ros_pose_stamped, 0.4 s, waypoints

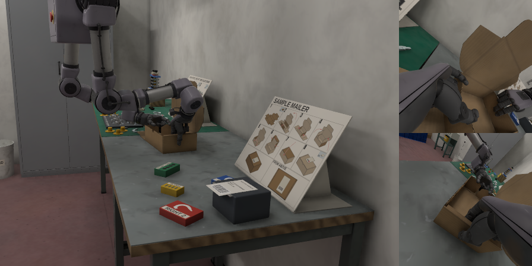R 370 -114 48, 3 1 -100, 0 100 1, 6, tips 15 35 125, 21 56 126, 5 56 126, -12 41 62, -27 38 60. L 384 115 70, -3 -99 -17, -100 2 9, 40, tips 18 -10 124, 24 -86 127, 5 -44 74, -11 -40 66, -27 -38 59. Base. Camera -215 -1432 420, 45 86 -23, 89 -46 3
right_pose: {position: {x: 0.3701, y: -0.1138, z: 0.0477}, orientation: {x: -0.002, y: 1.000, z: 0.005, w: 0.014}}
right_gripper: {position: 0.0064}
right_thumb: {thumb_x: 0.0148, thumb_y: 0.0347, thumb_z: 0.1249}
right_index: {index_x: 0.0212, index_y: 0.0561, index_z: 0.1258}
right_middle: {middle_x: 0.0050, middle_y: 0.0560, middle_z: 0.1255}
right_ring: {ring_x: -0.0115, ring_y: 0.0414, ring_z: 0.0617}
right_little: {little_x: -0.0271, little_y: 0.0377, little_z: 0.0597}
left_pose: {position: {x: 0.3843, y: 0.1146, z: 0.0701}, orientation: {x: 0.557, y: -0.524, z: 0.426, w: 0.483}}
left_gripper: {position: 0.0404}
left_thumb: {thumb_x: 0.0180, thumb_y: -0.0096, thumb_z: 0.1236}
left_index: {index_x: 0.0240, index_y: -0.0860, index_z: 0.1265}
left_middle: {middle_x: 0.0050, middle_y: -0.0440, middle_z: 0.0741}
left_ring: {ring_x: -0.0113, ring_y: -0.0402, ring_z: 0.0663}
left_little: {little_x: -0.0270, little_y: -0.0375, little_z: 0.0593}
base: {forward: 0.0000, left: 0.0000, turn_left: 0.000}

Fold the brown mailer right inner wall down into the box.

right_pose: {position: {x: 0.3659, y: -0.1186, z: 0.0381}, orientation: {x: 0.001, y: 1.000, z: 0.005, w: 0.001}}
right_gripper: {position: 0.0000}
right_thumb: {thumb_x: 0.0198, thumb_y: 0.0731, thumb_z: 0.1045}
right_index: {index_x: 0.0192, index_y: 0.0358, index_z: 0.1164}
right_middle: {middle_x: 0.0050, middle_y: 0.0377, middle_z: 0.1151}
right_ring: {ring_x: -0.0117, ring_y: 0.0433, ring_z: 0.0592}
right_little: {little_x: -0.0271, little_y: 0.0378, little_z: 0.0563}
left_pose: {position: {x: 0.3795, y: 0.1134, z: 0.0633}, orientation: {x: 0.560, y: -0.521, z: 0.422, w: 0.487}}
left_thumb: {thumb_x: 0.0132, thumb_y: -0.0092, thumb_z: 0.1236}
left_index: {index_x: 0.0242, index_y: -0.0851, index_z: 0.1266}
left_middle: {middle_x: 0.0050, middle_y: -0.0440, middle_z: 0.0742}
left_ring: {ring_x: -0.0115, ring_y: -0.0402, ring_z: 0.0659}
left_little: {little_x: -0.0273, little_y: -0.0374, little_z: 0.0590}
